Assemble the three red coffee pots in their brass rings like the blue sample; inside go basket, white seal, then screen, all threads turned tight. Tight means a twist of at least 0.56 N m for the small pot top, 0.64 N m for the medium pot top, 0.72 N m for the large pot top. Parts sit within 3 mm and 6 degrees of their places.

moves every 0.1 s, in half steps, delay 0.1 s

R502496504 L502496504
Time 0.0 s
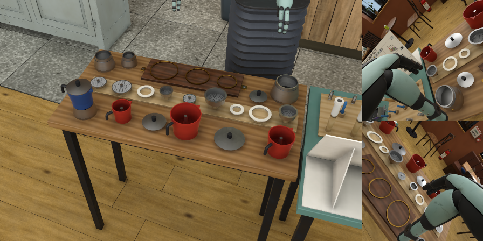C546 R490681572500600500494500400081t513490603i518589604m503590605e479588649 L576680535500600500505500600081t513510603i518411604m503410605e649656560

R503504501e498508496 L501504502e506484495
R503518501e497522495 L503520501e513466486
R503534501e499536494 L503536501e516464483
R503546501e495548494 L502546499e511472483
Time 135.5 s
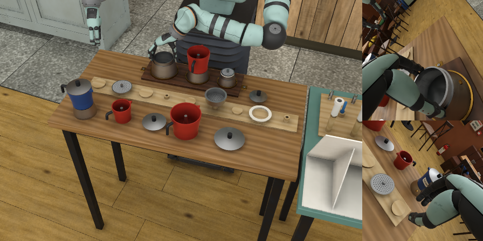C546 R419704545500600500498500400024t513521604i518557605m504558605e394650638 L476726550499600502600500507076t513505605i518416606m503416605e571689530

L502498501t500507498i500488495
Lt500506498i500487494
Li500493497
Li500499499
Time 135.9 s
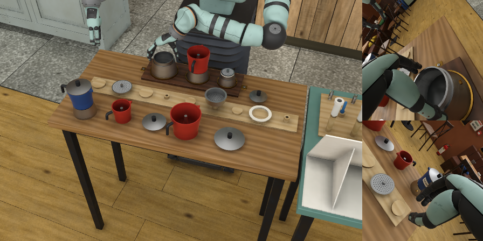C546 R419704545500600500498500400024t513521604i518557605m504558605e394650638 L476726550499600502600500507081t513512603i518408603m503409604e571689530

Li500502501
Lt500501500
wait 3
L502496501
hold
L502492501
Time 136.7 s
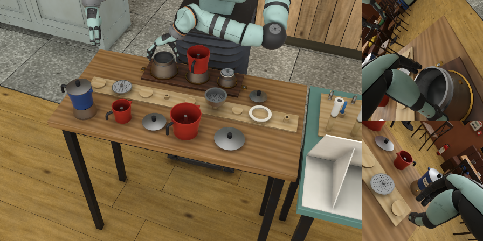C546 R419704545500600500498500400024t513521604i518557605m504558605e394650638 L476726550499600502600500507081t513513602i517409603m503409604e571689530

L502484501
L504468501500498500500
L507446496498494501500
L515430487499488502500t500498501i500501501m500501501
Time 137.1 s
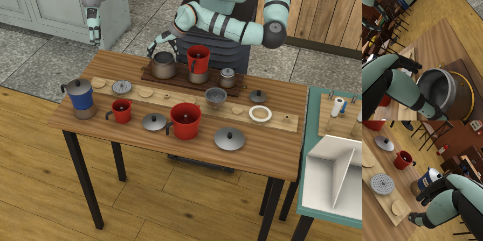C546 R419704545500600500498500400024t513521604i518557605m504558605e394650638 L477721550499600502600500508081t513513602i517409603m503409604e570685528

L534426467499484502500
L554434449499482502500
L567454435499482502500e572476490
L574474425499482502500e583492499
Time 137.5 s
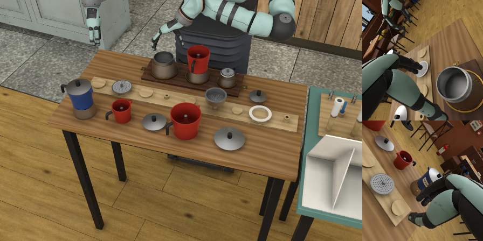C546 R419704545500600500498500400024t513521604i518557605m504558605e394650638 L485707541497600500598503521081t513511603i517410604m503410605e582676524

L578488422499480502500
L578496422499480502500
L578498422498480501500
L578500422498480501500
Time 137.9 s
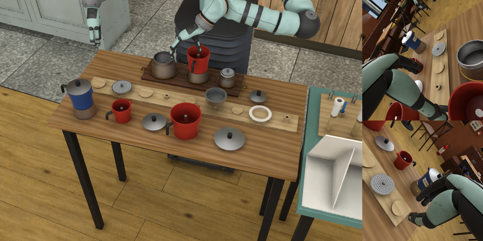C546 R419704545500600500498500400024t513521604i518557605m504558605e394650638 L502705523495600499594505535081t513511603i517410604m503410605e601675527

L578506422496482501500
L574518425497482503500
L565538436499482502500
L552554450498482501500
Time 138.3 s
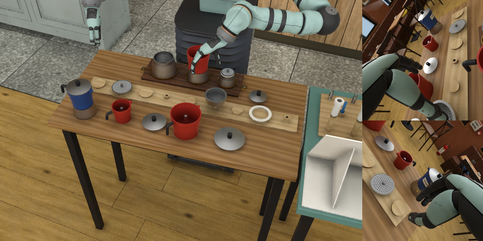C546 R419704545500600500498500400024t513521604i518557605m504558605e394650638 L519710505493600497587508549081t513511603i517410604m503410605e615676532

L531562470498486501500
L513556488498490501500
L504530499498494501500
hold
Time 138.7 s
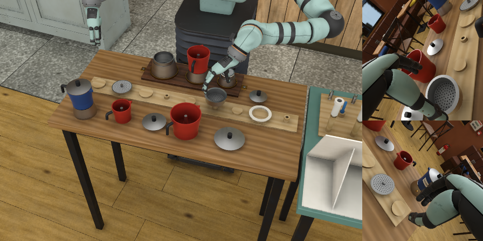C546 R419704545500600500498500400024t513521604i518557605m504558605e394650638 L524721500493600496583508556081t513511603i517410604m503410605e617683535

hold
hold
L502520501
L502540499
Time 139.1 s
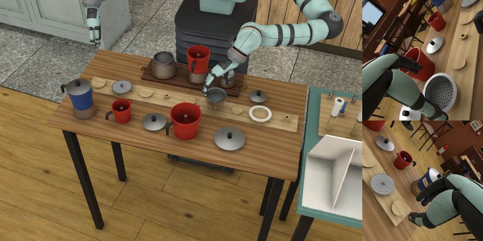C546 R419704545500600500498500400024t513521604i518557605m504558605e394650638 L524723500493600495582509556081t513511603i517410604m503410605e617684536

L500540500
L501534502
L502518501
hold
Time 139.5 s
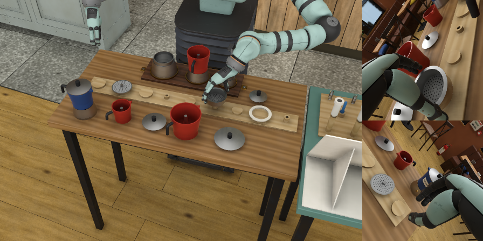C546 R419704545500600500498500400024t513521604i518557605m504558605e394650638 L523731500493600495582509556081t513511603i517410604m503410605e617688537

hold
Lt500498501i500502501m500503500
L501498502t500493501i500507501m500509500
Lt500489501i500511501m500512500
Lt500490501i500510501m500512500
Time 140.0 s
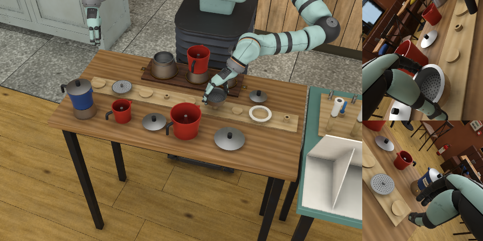C546 R419704545500600500498500400024t513521604i518557605m504558605e394650638 L523731500493600495582509556079t513509603i517416605m503418605e617688537

Lt500499501i500501500m500503500
Lt500494502i500504501m500498500
Lt500493501i500507501m500499500
Lt500490502i500509501m500503500
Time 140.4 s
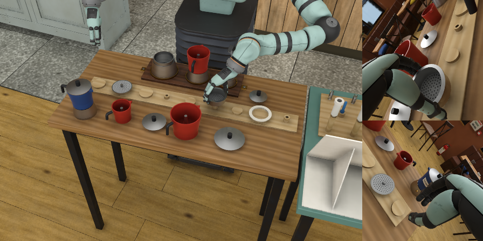C546 R419704545500600500498500400024t513521604i518557605m504558605e394650638 L523731500493600495582509556073t513505605i518419605m503420605e616688537

Lt500489502i500510501
Lt500488502i500511501m500504500
Lt500486502i499512501m500504500
Lt500490501i499509501m500503500
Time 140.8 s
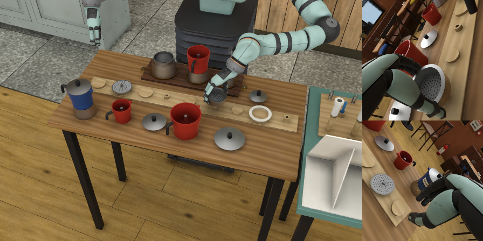C546 R419704545500600500498500400024t513521604i518557605m504558605e394650638 L523731500493600495582509556070t513503605i518420605m503423605e617688537

Lt500497501i500503501m500501500
Lt500501500i500499500m500499500
Lt500501500i500499500m500498500
Lt500501500i500498500m500497500
Lt500501500i500498500m500497500
Lt500504498i500496500m500493500
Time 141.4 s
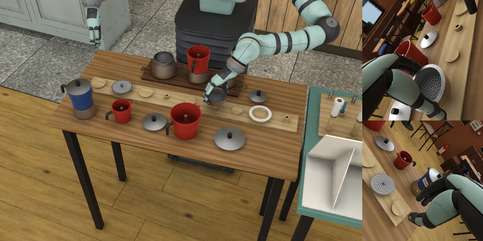C546 R419704545500600500498500400024t513521604i518557605m504558605e394650638 L523731500493600495582509556077t512508604i518416605m503420605e617688537

Lt501506498i500495499m500491500
hold
Lt500501500m501497500
Lt500498501
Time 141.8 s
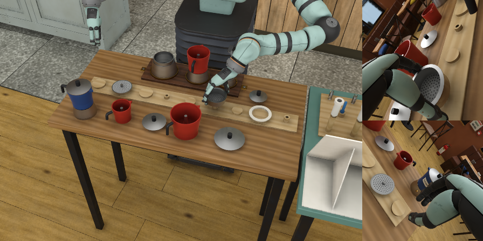C546 R419704545500600500498500400024t513521604i518557605m504558605e394650638 L523731500493600495582509556081t513513602i518414605m503411605e617688537

hold
L501498502t500497501i500498500m500502500
Lt500492502m500508500
Lt500489501m500511500
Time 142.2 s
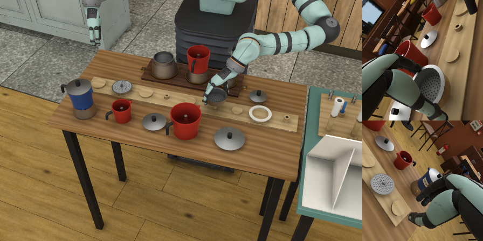C546 R419704545500600500498500400024t513521604i518557605m504558605e394650638 L523731500493600495582509556081t513508604i518413605m504414605e616689537

Lt500490501m500511500
Lt499500500i500503501m500503500
Lt499497501i500507502m500499500
Lt500492502i500508502m500499500
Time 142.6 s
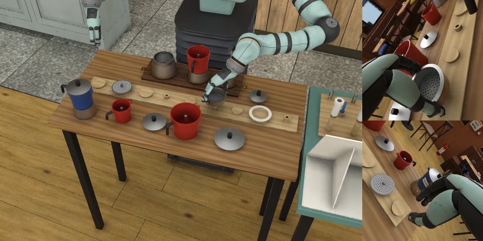C546 R419704545500600500498500400024t513521604i518557605m504558605e394650638 L523731500493600495582509556074t513504605i518414605m504420605e616689537

Lt501489501i500507501m500502500
Lt501489501i499507501m500503500
Lt501489501i499508501m500504500
Lt500488501i499510502m500505500
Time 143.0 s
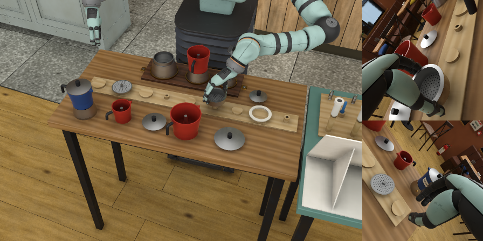C546 R419704545500600500498500400024t513521604i518557605m504558605e394650638 L523731500493600495582509556070t513500605i518416606m503420605e616689537

Lt500487501m500505500
hold
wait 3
L500496500501500502500
L502492499
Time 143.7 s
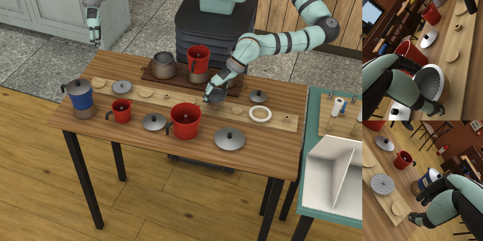C546 R419704545500600500498500400024t513521604i518557605m504558605e394650638 L523731500492600495582509556069t513500605i518417606m503421606e616689537

L502472501501500502500
L501452502
L495432504
L483420507502500499500
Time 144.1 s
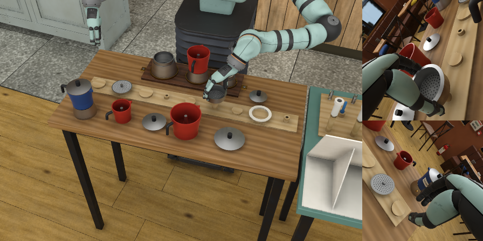C546 R419704545500600500498500400024t513521604i518557605m504558605e394650638 L523724500492600496582509556068t513500605i518417606m503422606e617683535

L454434515503500497500
L426454523
R501498502 L410470528501500498500
L405480531503500495500
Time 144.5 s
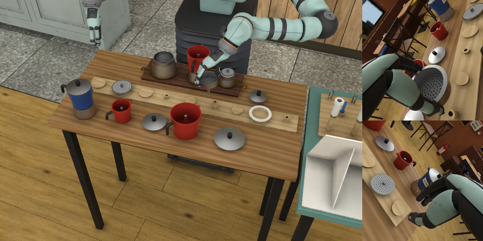C546 R419704545500600500498500400024t513521604i518557605m504558605e394650638 L511712504493600497582507556068t513500605i518417606m503422606e603679528

L407486539
L414488549501500498500
L426488563501500498500
L438488576501502498500
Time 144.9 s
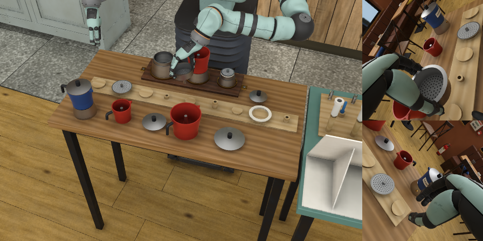C546 R419704545500600500498500400024t513521604i518557605m504558605e394650638 L491710513497600499583503556068t513500605i518417606m503422606e583677525

L452488586503502497500
L464488591503500497500
L471492596503500497500
L477496596503500497500e444498510
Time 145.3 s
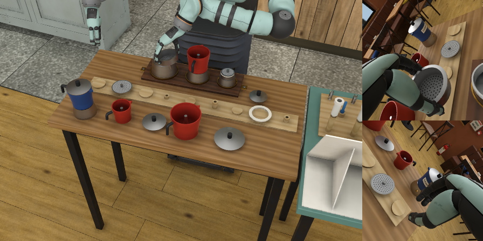C546 R419704545500600500498500400024t513521604i518557605m504558605e394650638 L479708535500600502583499556068t513500605i518417606m503422606e570674525

L481510588
L485526573501500498500
L493542541503500497500
L499550513
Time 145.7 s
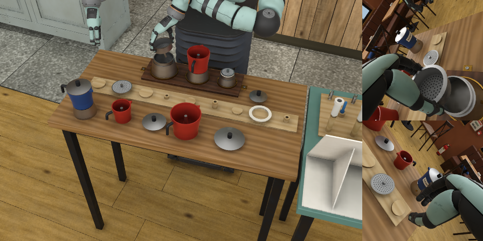C546 R419704545500600500498500400024t513521604i518557605m504558605e394650638 L476712549502600502583497556068t513500605i518417606m503422606e561677528

L502532501
L504508501
hold
hold
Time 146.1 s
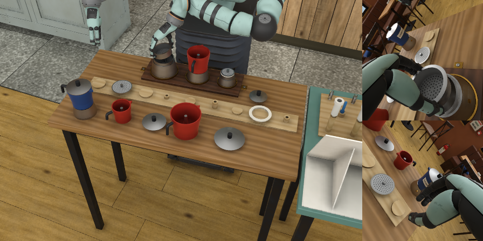C546 R419704545500600500498500400024t513521604i518557605m504558605e394650638 L476718550502600504583496556068t513500605i518417606m503422606e561680529

L506500498508500506500
L510502497516500512500
L508500500513500509500
hold
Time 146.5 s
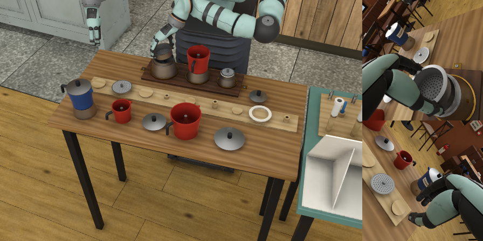C546 R419704545500600500498500400024t513521604i518557605m504558605e394650638 L476719549497599511583496556068t513500605i518417606m503422606e566683529

hold
hold
hold
L502500501501500502500
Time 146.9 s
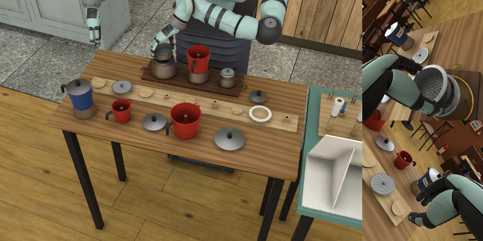C546 R419704545500600500498500400024t513521604i518557605m504558605e394650638 L476719550497599512583496556068t513500605i518417606m503422606e566683529

L504506501
L502508501501500502500
L501510502
L501506502
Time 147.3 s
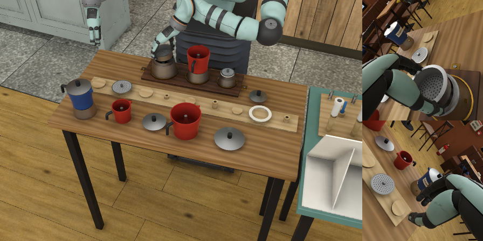C546 R419704545500600500498500400024t513521604i518557605m504558605e394650638 L476721550496599512583496556068t513500605i518417606m503422606e567685529

L500502500
L502502501494500508500
L505506503490500515500
L507506504490500515500
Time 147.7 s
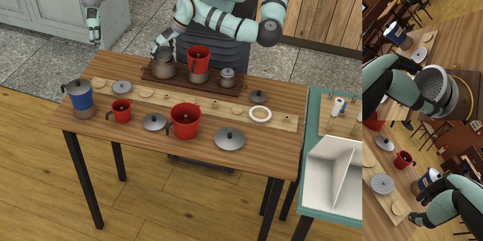C546 R419704545500600500498500400024t513521604i518557605m504558605e394650638 L476723550492599509583501556068t513500605i518417606m503422606e569689530

L507504504491500513500
L505502503494500508500
hold
hold
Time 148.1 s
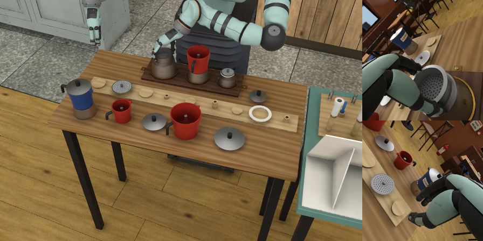C546 R419704545500600500498500400024t513521604i518557605m504558605e394650638 L477724550484599504583511555068t513500605i518417606m503422606e571692531

Lt501490501i499507501m501502500
Lt500497500i500502500m500501500
Lt500501500i500499500m500499500
L502500501t500501500i500499500m500499500
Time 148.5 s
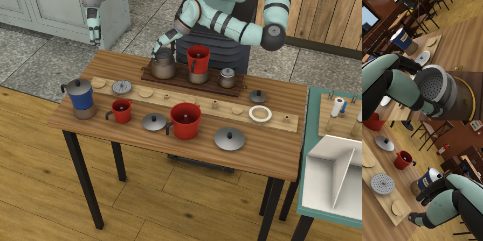C546 R419704545500600500498500400024t513521604i518557605m504558605e394651638 L477724550485599504583511555070t513501605i518416605m503421606e571692531

L502500501t500502501i500498500m500498500
Lt500501501i500498500m500497500
Lt500504499i500495498m500492500
Lt501508497i500494497m500489499
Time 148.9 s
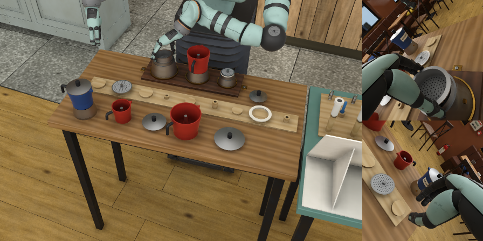C546 R419704545500600500498500400024t513521604i518557605m504558605e394650638 L477724550484599504583511555079t512505605i518413605m503415606e571692531

Lt501509497i500495498
Lt500506498
hold
L502500501
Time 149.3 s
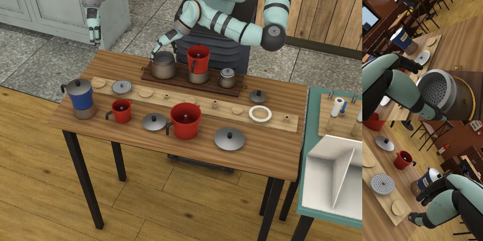C546 R419704545500600500498500400024t513521604i518557605m504558605e394650638 L477724550484599504583511555081t513512602i518412604m503409605e571692531

L502502501
L502504501
L502504501
L502502501
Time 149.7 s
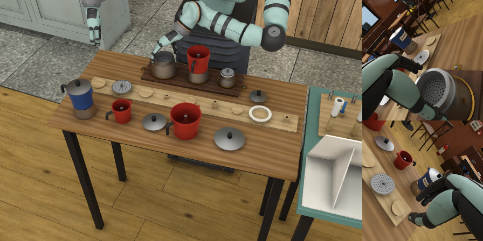C546 R419704545500600500498500400024t513521604i518557605m504558605e394650638 L477726550485599504583511555081t512513602i518411604m503409605e571693531

L502498501
L502484501
L502464501
L506446498
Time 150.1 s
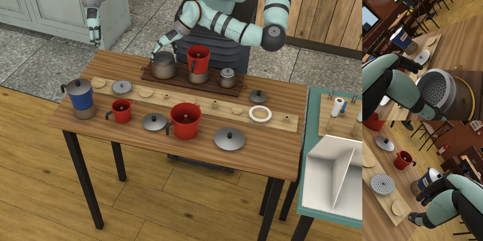C546 R419704545500600500498500400024t513521604i518557605m504558605e394650638 L477722550484599504583511555081t512513602i518411604m503409605e571691531

L513432494499500498500t500498501i500499500m500502501
L534426480
L554430464499500496500
L571448451
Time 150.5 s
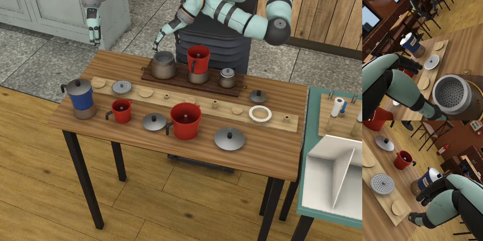C546 R419704545501600500498500400024t513521604i518557605m504558605e394650638 L483708545486599503583510555081t512511603i518410604m503410606e576680526

L582470445499500496500
L589486441499500496500
L589494439499500496500
L588498437499500496500i500501500
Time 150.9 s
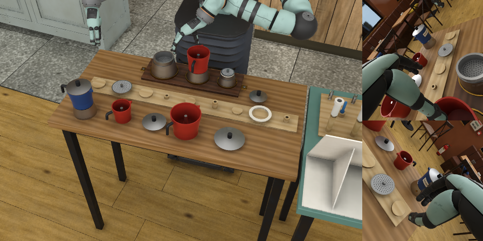C546 R419704545500600500498500400024t513521604i518557605m504558605e394650638 L502704532488599503583508555081t512511603i518410604m503410606e598676526

L589498439498500494500
L589498439
L587498440499498496500
L587498440499498496500
